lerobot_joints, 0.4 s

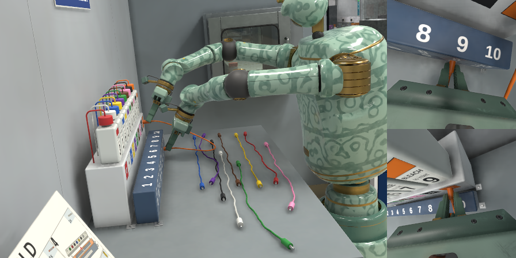R joints 116 36 -112 78 -95 51 -148, 700 -184 143, 50 31 -81, 3 -94 -34, 12. L joints 102 -14 -109 54 -127 71 -121, 634 -121 47, 50 -9 -86, -1 -100 10, 12. Torso joints 235. Base. Camera 552 1420 504, -1 -97 -25, -100 3 -9
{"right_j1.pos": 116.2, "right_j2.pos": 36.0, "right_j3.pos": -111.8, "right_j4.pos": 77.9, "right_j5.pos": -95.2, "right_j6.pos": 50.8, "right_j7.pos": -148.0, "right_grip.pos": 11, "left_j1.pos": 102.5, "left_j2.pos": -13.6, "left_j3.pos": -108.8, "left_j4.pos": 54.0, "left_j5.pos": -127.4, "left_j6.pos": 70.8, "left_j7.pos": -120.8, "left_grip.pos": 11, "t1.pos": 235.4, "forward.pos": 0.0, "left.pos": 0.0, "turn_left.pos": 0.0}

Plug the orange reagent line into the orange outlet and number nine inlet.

{"right_j1.pos": 116.5, "right_j2.pos": 36.3, "right_j3.pos": -112.1, "right_j4.pos": 79.0, "right_j5.pos": -96.9, "right_j6.pos": 49.7, "right_j7.pos": -145.3, "right_grip.pos": 0, "left_j1.pos": 102.9, "left_j2.pos": -12.7, "left_j3.pos": -108.9, "left_j4.pos": 56.2, "left_j5.pos": -128.6, "left_j6.pos": 70.1, "left_j7.pos": -119.1, "left_grip.pos": 0, "t1.pos": 235.4, "forward.pos": 1.0, "left.pos": -0.1, "turn_left.pos": 0.1}
